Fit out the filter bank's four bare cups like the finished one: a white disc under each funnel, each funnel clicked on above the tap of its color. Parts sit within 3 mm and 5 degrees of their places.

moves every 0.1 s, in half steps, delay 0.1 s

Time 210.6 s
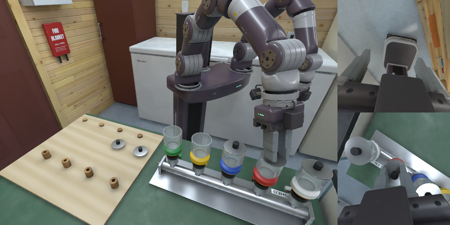C534 R565584325512595471406501466026e537503402 L635616419501600500415501447094e618502457

hold
hold
R500484502
R498468504
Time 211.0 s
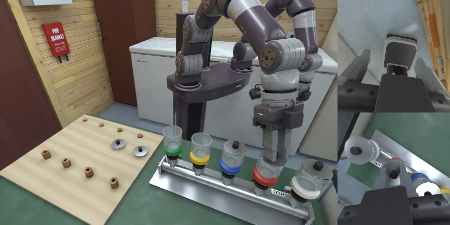C534 R565584325511595471406501466026e537503402 L635616419501600500415501447094e618502457

R483452515500506500500
R462442527500512500507
R430444546502520500500
R404454564504530502500
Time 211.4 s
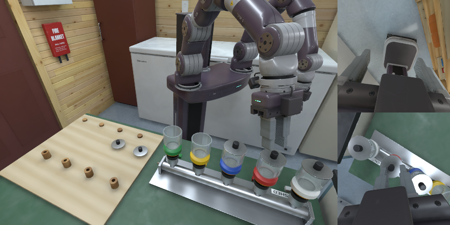C534 R561575327510595470405501470026e534499407 L635616419501600500415501447094e618502457

R389468571504534502500
R383480572506536503500
R379496572506536503500
R379510572506538501500
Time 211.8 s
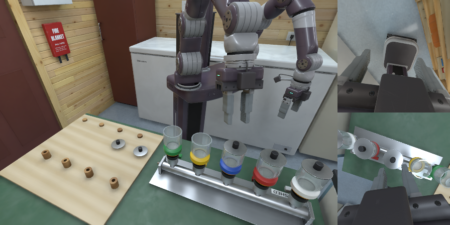C534 R540568341503596471400501492033e526491422 L635616419501600500415501447094e618502457

R380522570506536501500
R382532568506536503500e481486532 Le500500502
R384544564506536503500e483488517 Le500500504
R384552560506536501500
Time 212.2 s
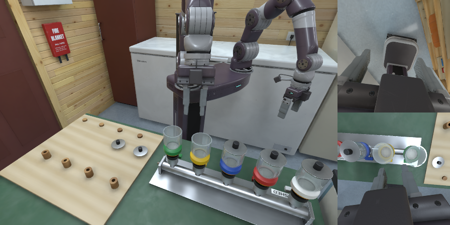C534 R515573355497597474402502518033e520488433 L635616419501600500415501447094e618503457

R387562556506534501500
R389566555504532502500
R393572553504532502500
R395574551504532500500
